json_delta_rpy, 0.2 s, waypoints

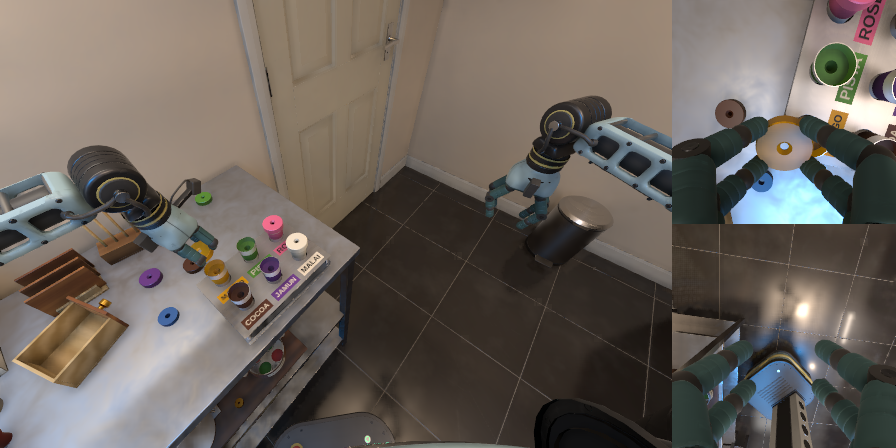R 478 -450 976, 0 -1 -100, -64 -77 0, 48, tips 19 -32 131, 19 32 132, -19 32 131, -19 -32 131. L 470 220 976, 16 -10 -98, -57 -82 -1, 23, tips 20 19 129, 19 -20 130, -19 -21 130, -19 21 130. Base. Head -8 50. Camera 130 -11 1421, 64 -9 -77, -14 -99 0

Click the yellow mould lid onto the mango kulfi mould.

{"right": {"position": {"x": 0.0, "y": 0.1, "z": 0.1}, "rotation": {"roll": -0.1, "pitch": -0.1, "yaw": 0.0}, "thumb": {"thumb_x": 0.2, "thumb_y": 0.2, "thumb_z": -0.2}, "index": {"index_x": 0.0, "index_y": -0.1, "index_z": 0.1}, "middle": {"middle_x": 0.0, "middle_y": -0.1, "middle_z": 0.1}, "ring": {"ring_x": 0.0, "ring_y": 0.1, "ring_z": 0.1}}, "left": {"position": {"x": -44.3, "y": -5.8, "z": -2.6}, "rotation": {"roll": -1.4, "pitch": -1.2, "yaw": 0.0}, "grip": 0.07, "thumb": {"thumb_x": -1.3, "thumb_y": -20.7, "thumb_z": -9.0}, "index": {"index_x": 0.0, "index_y": 34.8, "index_z": -19.0}, "middle": {"middle_x": 0.0, "middle_y": 35.7, "middle_z": -20.0}, "ring": {"ring_x": 0.0, "ring_y": -36.7, "ring_z": -20.9}}, "base": {"forward": -0.1, "left": 0.0, "turn_left": 0.0}}
